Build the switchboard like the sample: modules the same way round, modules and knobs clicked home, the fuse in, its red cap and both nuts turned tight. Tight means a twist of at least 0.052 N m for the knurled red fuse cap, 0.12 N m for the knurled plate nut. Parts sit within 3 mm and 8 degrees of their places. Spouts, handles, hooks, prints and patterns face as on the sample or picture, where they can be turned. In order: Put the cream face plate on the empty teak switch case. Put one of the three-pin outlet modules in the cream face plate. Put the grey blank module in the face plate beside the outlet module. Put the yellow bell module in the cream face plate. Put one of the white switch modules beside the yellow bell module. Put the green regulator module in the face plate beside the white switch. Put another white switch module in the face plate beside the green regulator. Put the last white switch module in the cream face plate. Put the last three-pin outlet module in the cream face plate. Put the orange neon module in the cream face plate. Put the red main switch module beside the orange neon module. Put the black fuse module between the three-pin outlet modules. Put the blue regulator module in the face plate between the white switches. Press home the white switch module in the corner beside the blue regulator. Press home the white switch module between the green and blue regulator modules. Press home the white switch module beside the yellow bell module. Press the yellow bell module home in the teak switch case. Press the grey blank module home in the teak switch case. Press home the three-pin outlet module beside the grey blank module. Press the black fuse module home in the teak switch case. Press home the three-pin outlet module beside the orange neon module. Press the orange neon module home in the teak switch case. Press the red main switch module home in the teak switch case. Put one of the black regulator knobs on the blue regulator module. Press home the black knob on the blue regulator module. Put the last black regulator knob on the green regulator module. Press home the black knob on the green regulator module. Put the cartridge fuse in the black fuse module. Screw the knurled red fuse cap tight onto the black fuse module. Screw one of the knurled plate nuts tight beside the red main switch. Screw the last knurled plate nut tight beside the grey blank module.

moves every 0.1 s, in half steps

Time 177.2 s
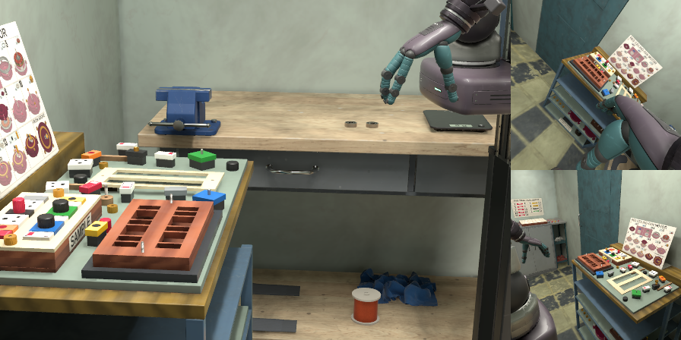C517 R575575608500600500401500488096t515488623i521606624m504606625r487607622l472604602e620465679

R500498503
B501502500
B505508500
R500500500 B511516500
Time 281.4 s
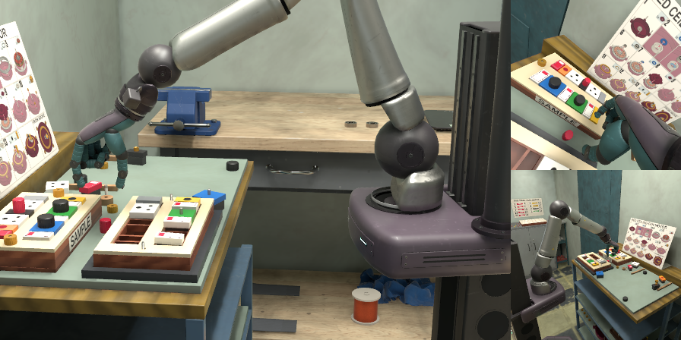C517 R430613602501600498401501516037t515511625i515583626m506543574r490540566l479539560e535519608

R419496605504604501500
R419498605504602501500e404562445
R419500605503602500500
R422502604503602500500
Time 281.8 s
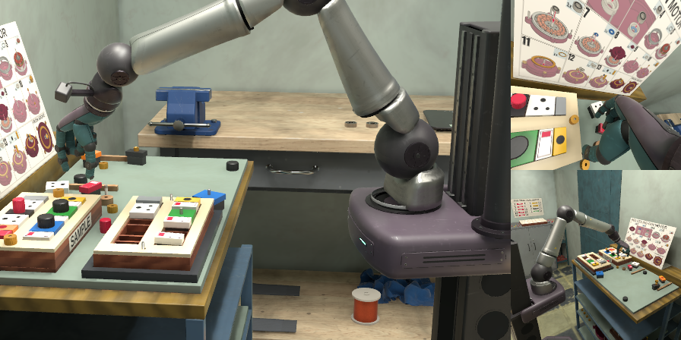C517 R415613620500600499428500570037t515511625i515583626m506543574r490540566l479539560e520528598

R427510596503594500500
R438520584503582500500
R456534560501560499500
R474544538500538500500
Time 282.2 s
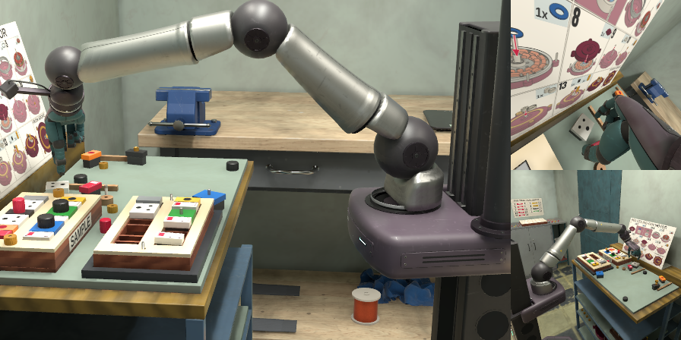C517 R404616635500600500471500596037t515511625i515583626m506543574r490540566l479539560e501546598

R487540520500520500500
R496530507
R500516503
R501506501
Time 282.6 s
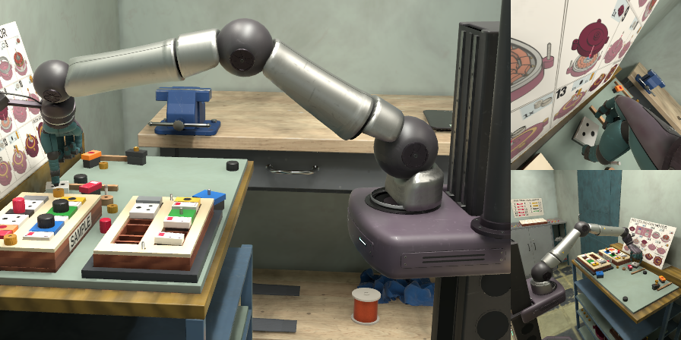C517 R402622637500600500480500598037t515511625i515583626m506543574r490540566l479539560e497552598

hold
hold
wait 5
R501504501
R501512501
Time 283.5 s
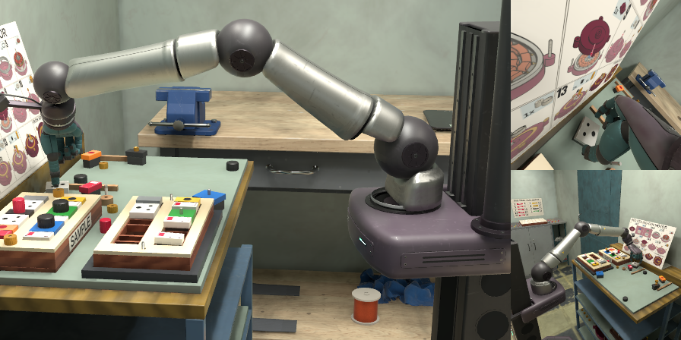C517 R402622637500600500479500598037t515511625i515583626m506543574r490540566l479539560e497552598

R501520501
R501524501t500505500i500495500
R504520501
R504514501i500495500
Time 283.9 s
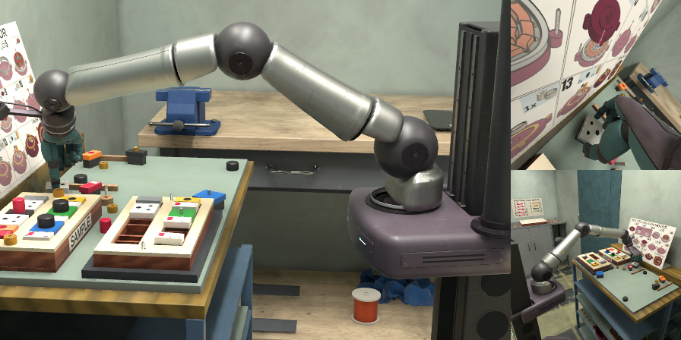C517 R402626637500600500479500598031t515515625i515579626m506543574r490540566l479539560e496554598

Rt500504500i500495500
Rt500499500i500499500
Rt500505499i500494499m500500499l500500499
Rt500512498i501488498m500500497r500500497l500500497
Rt501518497i502483497
Rm500500497r500500497
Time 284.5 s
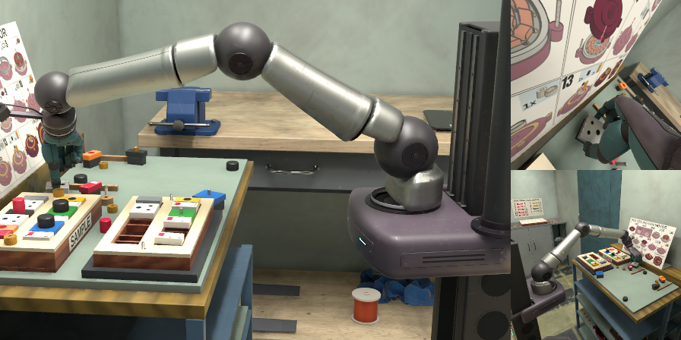C517 R402626637500600500479500598028t515517624i515576625m506543572r490540564l479539557e496554598

R501494501t501518497i502482497m500500497r500500497l501501497
R501484501m500500497
R503464500500498500500m500500497r500500497
R507440495500492500500m500500497r500500497l500500498
